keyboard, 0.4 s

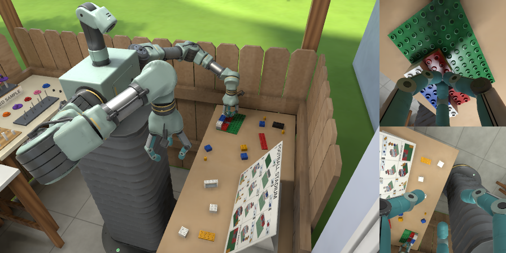R -84 533 537, 0 100 0, -89 0 45, 60, tips 0 -38 146, 33 19 147, -33 19 146. L 192 953 1249, -1 100 0, 89 1 -45, 3, tips 0 9 147, 9 -4 147, -8 -5 146. Base. Camera 1014, -3 64 77, 100 5 0

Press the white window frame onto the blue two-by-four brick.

L> a10 r30 s32 e3 z46 thumb 0 22 0 index 18 -11 1 middle -17 -10 0
